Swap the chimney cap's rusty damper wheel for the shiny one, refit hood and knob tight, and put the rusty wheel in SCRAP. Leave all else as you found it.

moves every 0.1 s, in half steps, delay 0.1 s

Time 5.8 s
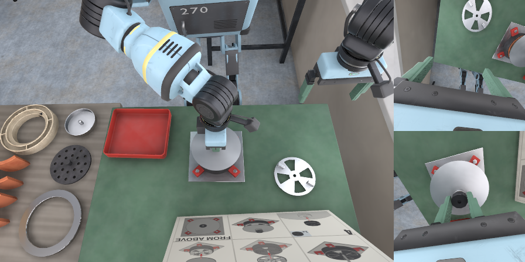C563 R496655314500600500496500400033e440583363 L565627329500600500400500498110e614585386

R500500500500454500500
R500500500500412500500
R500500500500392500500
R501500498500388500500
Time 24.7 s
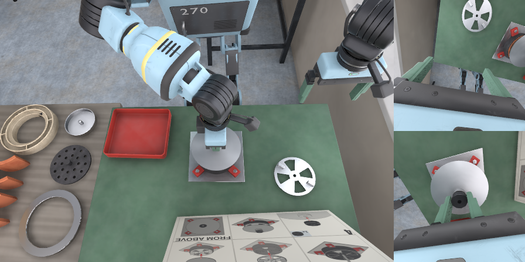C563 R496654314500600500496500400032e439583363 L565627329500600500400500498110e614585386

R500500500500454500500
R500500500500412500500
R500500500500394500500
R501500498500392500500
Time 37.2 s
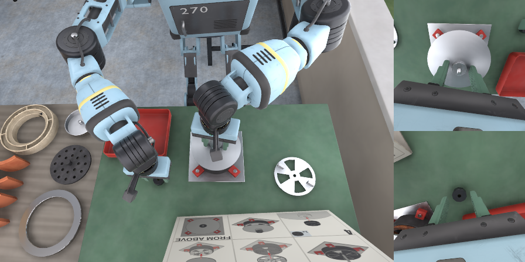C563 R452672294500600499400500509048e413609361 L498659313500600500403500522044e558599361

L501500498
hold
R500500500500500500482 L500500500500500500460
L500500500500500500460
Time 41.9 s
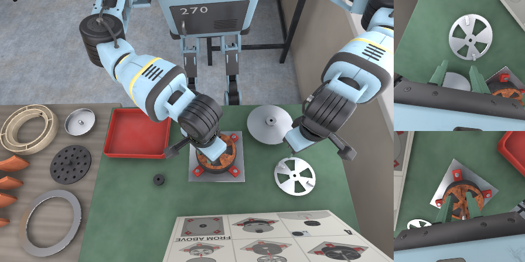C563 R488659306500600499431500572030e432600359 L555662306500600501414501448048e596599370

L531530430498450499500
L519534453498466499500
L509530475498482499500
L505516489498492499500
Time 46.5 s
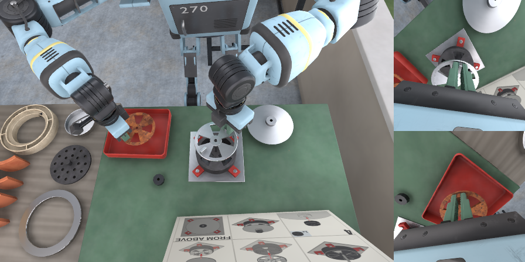C563 R425666326500600500432500573008e374601383 L506649321500600500568500427008e569587364

L500500500
L501504503
L499506504
L501508503
L500508500
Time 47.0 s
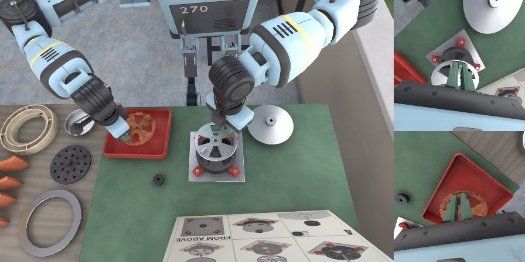C563 R425666326500600500432500573008e374601383 L506650321500600500568500427008e569587364

L500508500
L500506500
hold
hold
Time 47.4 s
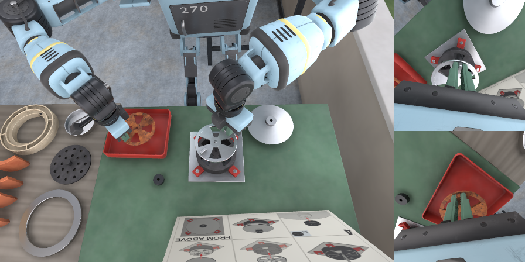C563 R425666326500600500432500573008e374601383 L506653321500600500568500427008e569588363

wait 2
R500516500 L500514500
R500536500 L499530502
R500544500 L499542502
R500538500 L500544500
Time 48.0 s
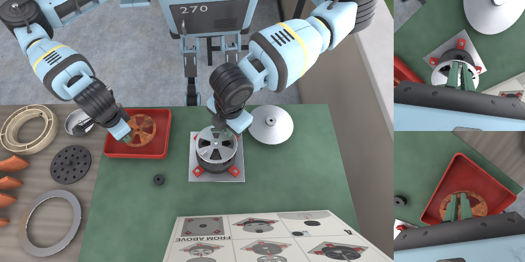C563 R425670326500600500432500573008e374603382 L506656321501600500568500427008e569590363

R501528503 L502544501
R501516503 L499538502
R502506501 L499528502
L500516500
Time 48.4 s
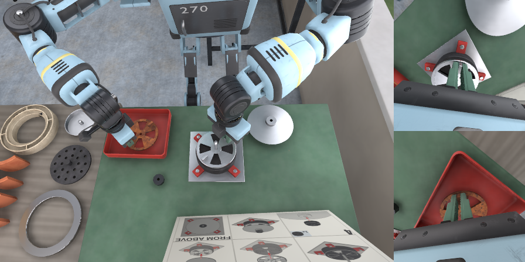C563 R425677326500600500432500573008e374606382 L506666321501600500568500427008e569595362

L500506500
L500502500
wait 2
R499504502501500498540 L500502500500500500540
R499498502501500498540 L500498500500500500540
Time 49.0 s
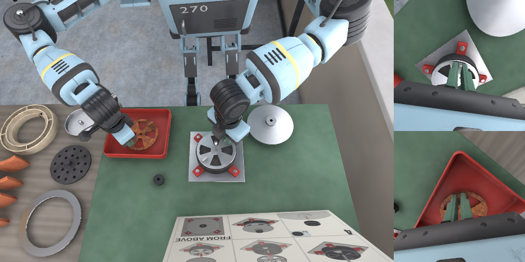C563 R425677326500600500432500573008e374606382 L506668321501600500568500427008e569596362

R500480500500500500540 L500482500500500500540
R502458497500498500526 L502462501500504500530
R509452489500492500500 L513460506500526500500e519476508
R521456475500484500500e522476481 L525468509500552500500e531478508
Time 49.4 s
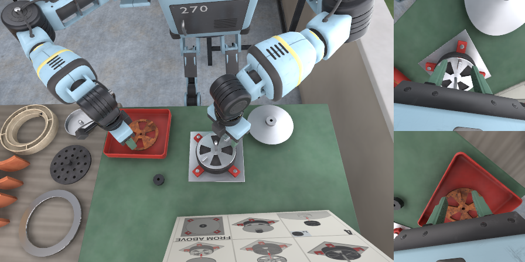C563 R425671326500600500431500572054e374604382 L506663322501600500565500424054e569594362

R543466449500468500500 L536476514500574500500e541486510
R561474428500454500500 L544480517500588500500e550492511
R571486417500446500500 L547484519502594501500e553498513
R573496414499444502500 L547488519502596501500
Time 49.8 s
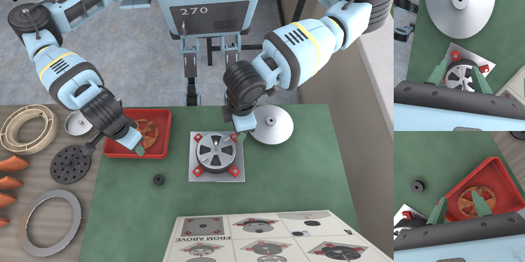C563 R436664313500600500414500550054e384601374 L515658325500600500512499401054e578591364

R570512419499448502500 L547492519500598500500
R563522426498454499500 L546494521500598500500
R541530448498466499500 L546496521500598500500
R521532471497480501500 L545498520500598500500e545502520
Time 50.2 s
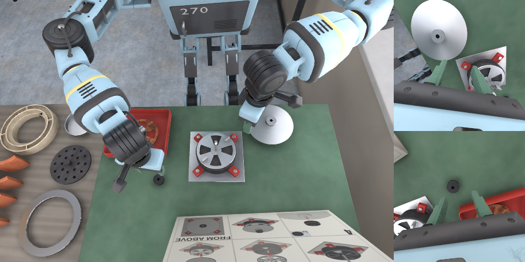C563 R450667297501600501401500515054e407605362 L525656330500600500441500419054e590592368

R508520488 L545502520501596498500e542500520
L545504520501596498500
L545510520500594500500
L541518517500586500500
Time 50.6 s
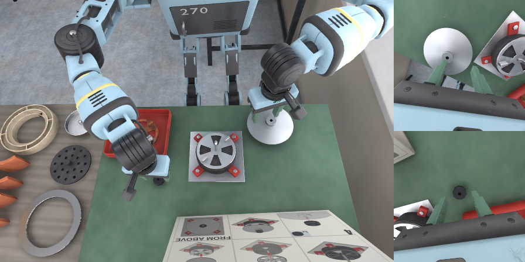C563 R452670294500600500400500509054e413608361 L535657334500600500402500480054e599594373

L530524512500564500500
L519524508500540500500
L509516504501518498500
hold
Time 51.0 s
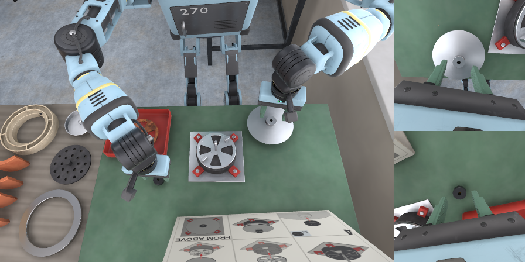C563 R452670294500600499400500510054e413608361 L541662337500600500402500522054e606598376

L498500499500500500500
hold
L500502500500500500491
L501516503e500502500
L501532503e498506499
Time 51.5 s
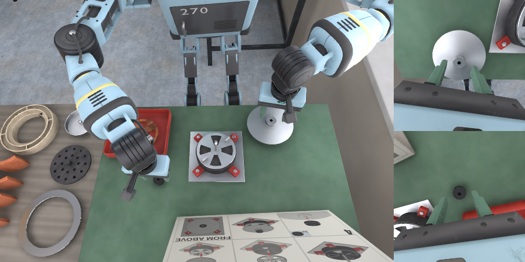C563 R452670294500600499400500510054e413608361 L541662336500600500403500522046e606599376

L500538500
L500536500
L499520502
L500504500
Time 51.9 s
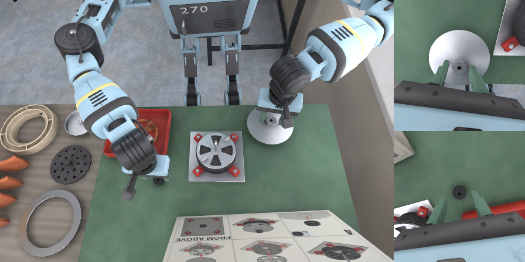C563 R452671294500600500400500510054e413607361 L541669337500600500403500522045e606601376

hold
hold
L500500500500500500460
L500500500500500500460
